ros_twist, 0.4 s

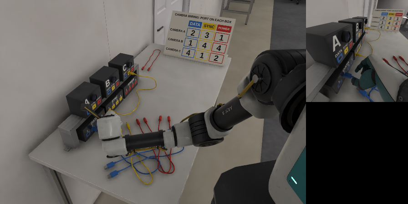R 414 -591 59, 46 -34 -82, -55 -83 4, 9, tips 15 29 125, 15 64 126, 6 43 73, -10 41 63, -22 39 59. Base. Camera 335 115 722, -15 -77 -62, -98 19 1

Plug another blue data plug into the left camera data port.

twist: {linear: {x: -0.035, y: 0.023, z: 0.011}, angular: {x: 0.00, y: 0.00, z: 0.00}}
gripper: {position: 0.009}
thumb: {thumb_x: 0.000, thumb_y: 0.000, thumb_z: 0.000}
index: {index_x: 0.000, index_y: 0.000, index_z: 0.000}
middle: {middle_x: 0.000, middle_y: -0.001, middle_z: 0.003}
ring: {ring_x: 0.000, ring_y: 0.000, ring_z: 0.003}
little: {little_x: 0.000, little_y: 0.000, little_z: 0.000}
cmd_vel: {linear: {x: -0.001, y: 0.000}, angular: {z: -0.001}}
